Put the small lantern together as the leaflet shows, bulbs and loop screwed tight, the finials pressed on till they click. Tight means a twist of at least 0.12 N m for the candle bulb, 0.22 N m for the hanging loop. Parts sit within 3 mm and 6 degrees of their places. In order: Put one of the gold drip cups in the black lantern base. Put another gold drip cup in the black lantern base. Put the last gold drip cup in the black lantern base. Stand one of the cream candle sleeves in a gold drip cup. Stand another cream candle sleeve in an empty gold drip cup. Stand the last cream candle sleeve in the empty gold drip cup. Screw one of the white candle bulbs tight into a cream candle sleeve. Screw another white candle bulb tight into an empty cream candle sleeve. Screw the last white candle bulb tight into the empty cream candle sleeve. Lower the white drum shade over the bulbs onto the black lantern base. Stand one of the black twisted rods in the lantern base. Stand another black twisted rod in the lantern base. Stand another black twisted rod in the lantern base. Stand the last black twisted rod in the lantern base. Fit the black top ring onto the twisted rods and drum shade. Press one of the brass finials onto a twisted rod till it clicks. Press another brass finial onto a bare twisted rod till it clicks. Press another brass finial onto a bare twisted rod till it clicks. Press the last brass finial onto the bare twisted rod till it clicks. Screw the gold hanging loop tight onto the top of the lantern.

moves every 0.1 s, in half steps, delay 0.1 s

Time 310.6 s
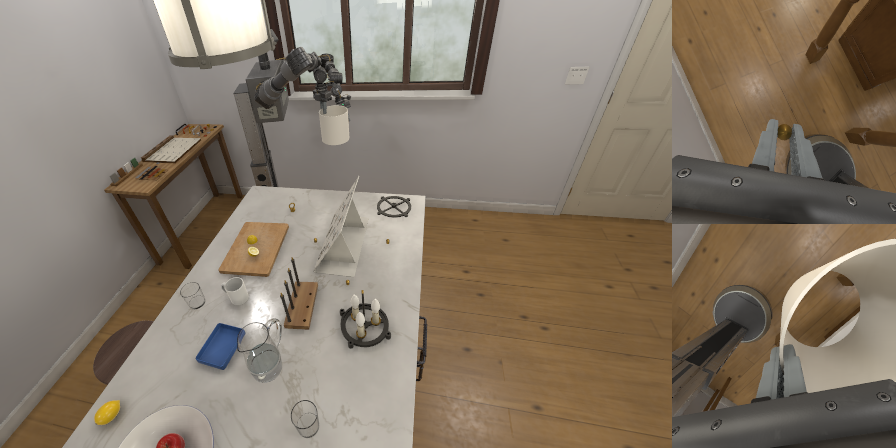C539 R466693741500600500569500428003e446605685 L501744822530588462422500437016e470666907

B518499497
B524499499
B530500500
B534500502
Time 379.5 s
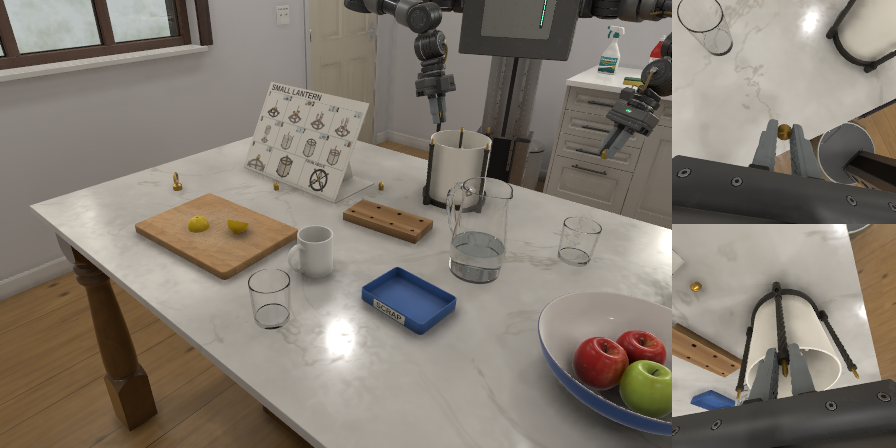C529 R574602596517594470588500548014e516518653 L672608546453588489477500597016e759527576

R498512500
R500512500
R500512500
R502510502
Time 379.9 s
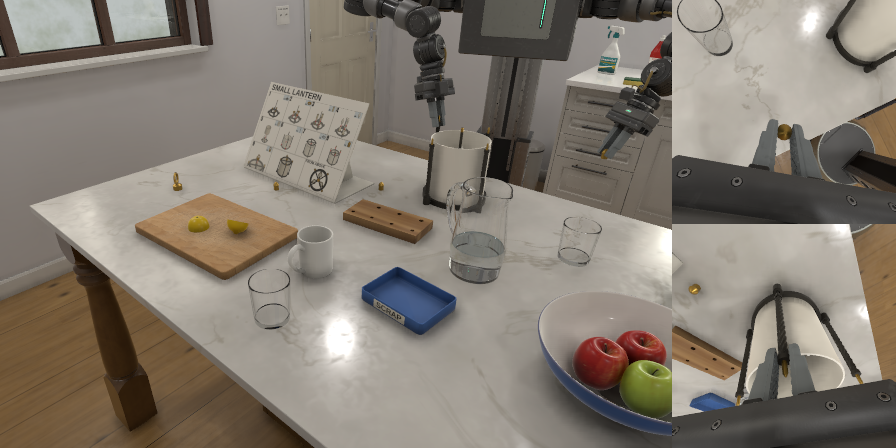C529 R573604596517594470588500548014e516520653 L672608546453588489477500597016e759527576

R500510500
R500512502
R500512502
R500512502
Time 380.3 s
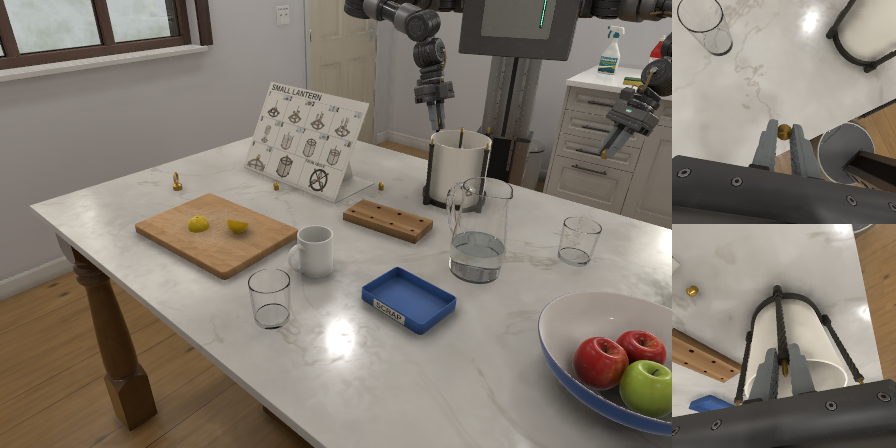C529 R574607596517594470588500548014e516521653 L672608546453588489477500597016e759527576

R500512500
R500512500
R500510500
R500508500
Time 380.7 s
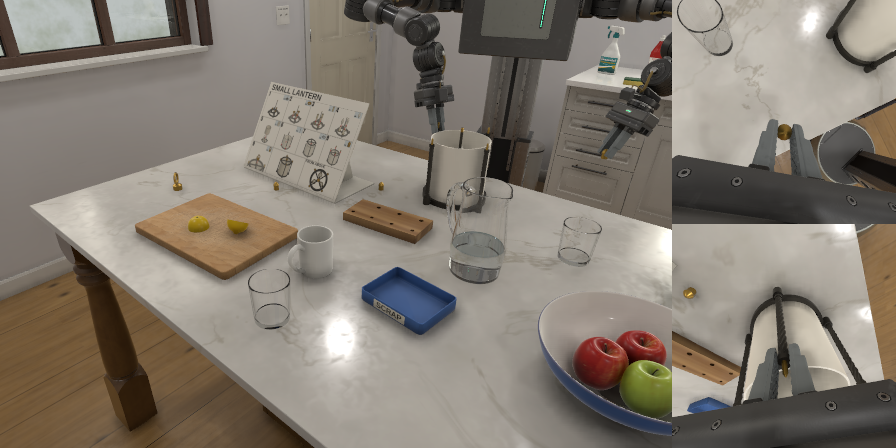C529 R574609596517594470588500548014e516523653 L672608546453588489477500597016e759527576

hold
hold
R500498500
hold
hold
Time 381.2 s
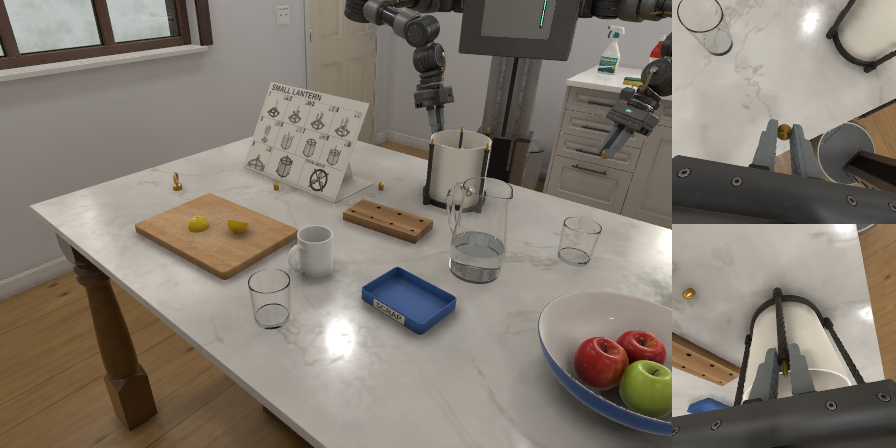C529 R574610596517594470588500548014e516524653 L672608546453588489477500597016e759527576

hold
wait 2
R500500502500500500510
hold
hold
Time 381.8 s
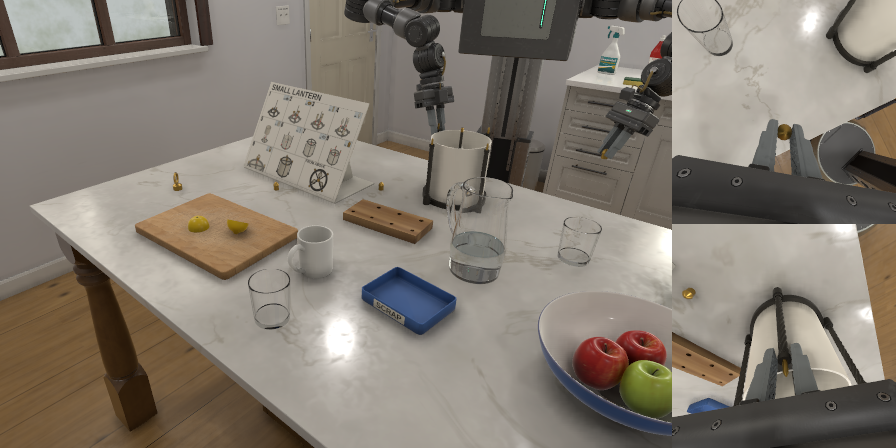C529 R574610596517594470588500548024e516524652 L672608546453588489477500597016e759527576

hold
R500488500
R500460500
R494440504500504502526
R482438516502508502500
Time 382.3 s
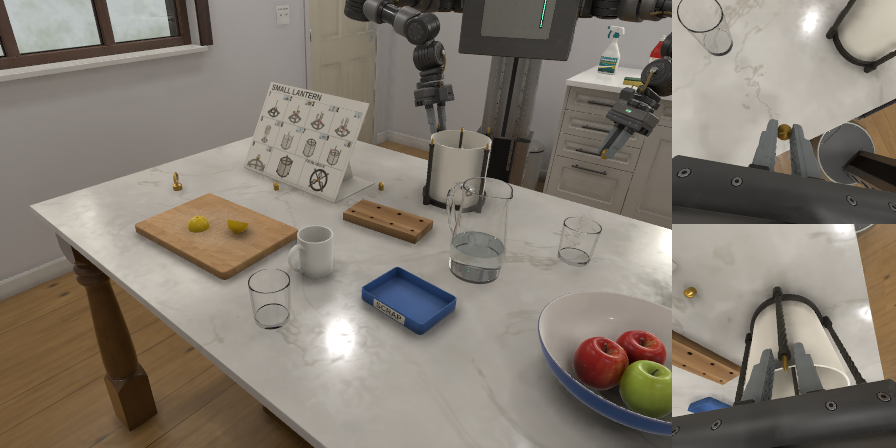C529 R574607596517594470588500548024e516522653 L672608546453588489477500597016e759527576

R462460534504516502500
R435490553506528500500
R417514567506536500500e455500568
R407524575508540500500e453502578
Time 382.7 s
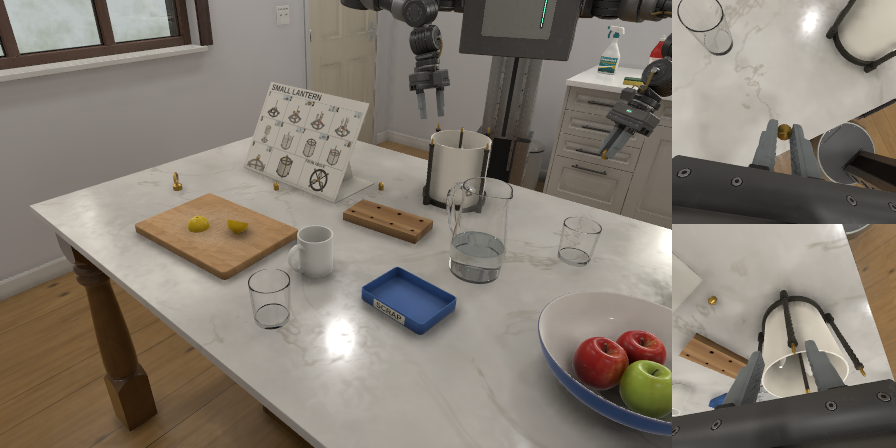C529 R567599602512595470592500538050e512516659 L672608546453588489477500597016e759527576

R407522577508540500500
R409522577508540500500
R413520575506540500500
R411522575508540500500
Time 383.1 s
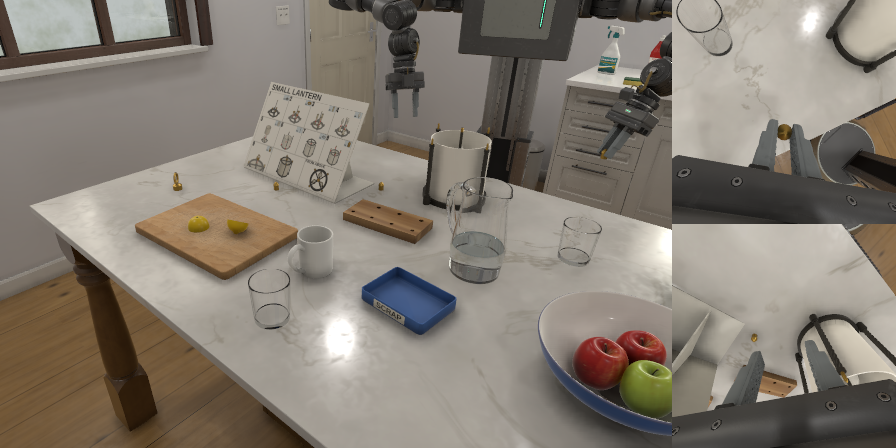C529 R549603617505596472599498512050e503518675 L672608546453588489477500597016e759528576

R411522575508538500500
R409522577508540500500e479502586
R409522577508540500500
R409520577508540500500
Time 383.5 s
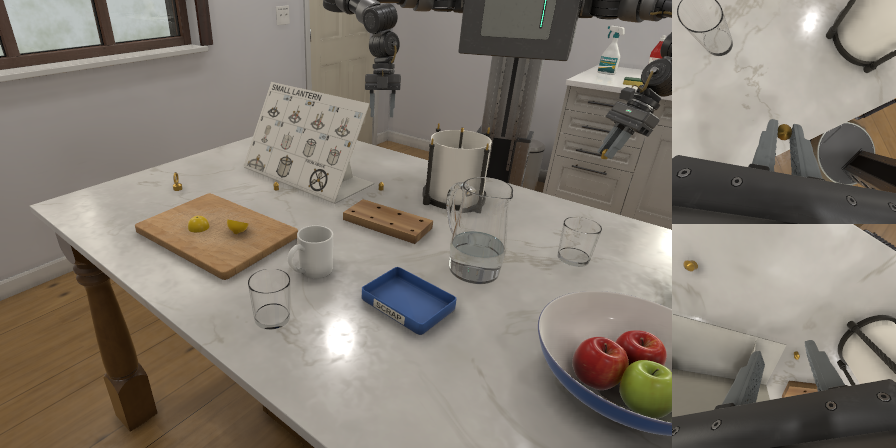C529 R531608632498597477599498485050e497520693 L672608546453588489477500597016e759528576

R411520577508540500500
R413522577508540500500
R411522577508540500500
R413522575506538498500
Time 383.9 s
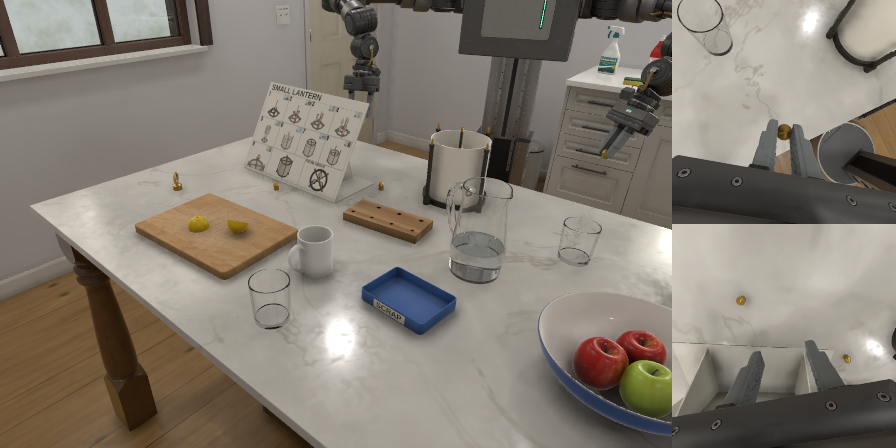C529 R514612647493598483591499458050e496522710 L672607546453588489477500597016e759528576

R413522575504538496500e505504574
R413522575504540494500
R413520575504540494500
R413520577504540496500
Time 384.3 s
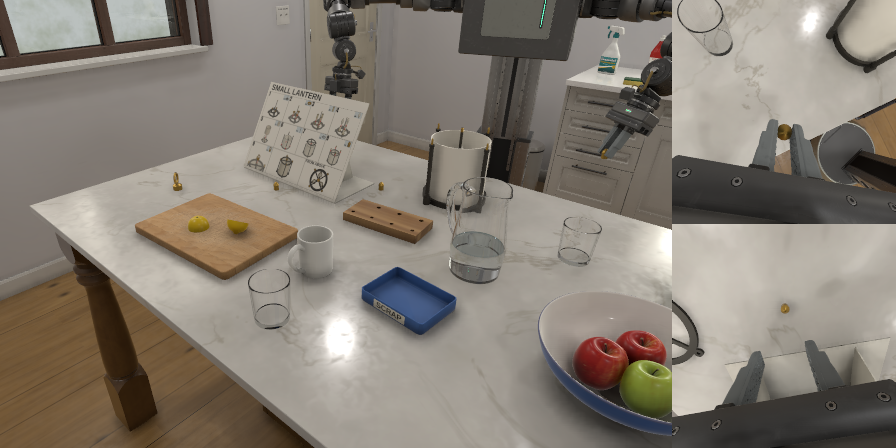C529 R496616662492599489577499436050e496523725 L672607546453588489477500597016e759527576

R413520575504540496500
R415522575504540494500
R415520575504540494500
R413520577504540494500
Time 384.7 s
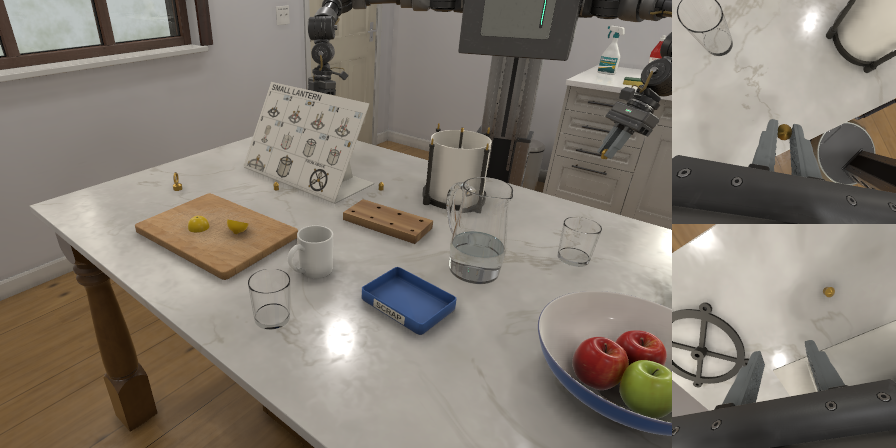C529 R479620676494600493556498418050e498525734 L672608546453588489477500597016e759527576

R413520575504540496500
R415522575504538496500
R417520571504538496500
R419520569504538496500
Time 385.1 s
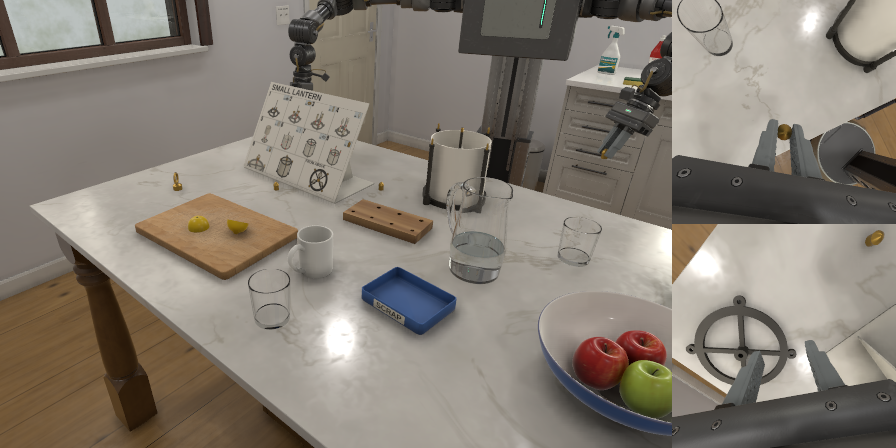C529 R463625692497600497532498405050e499526735 L672607546453588489477500597016e759527576

R431516559504532496500e490510460
R448512545504524498500e492508462
R466504528502514500500
R486502512502506500500
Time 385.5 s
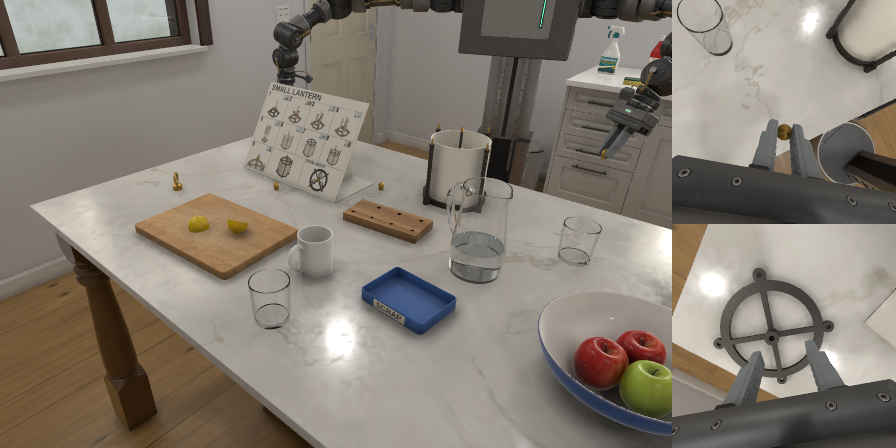C529 R449628704500600500510500401050e497528728 L672608546453588489477500597016e759528576

hold
R500500500
hold
R500502502
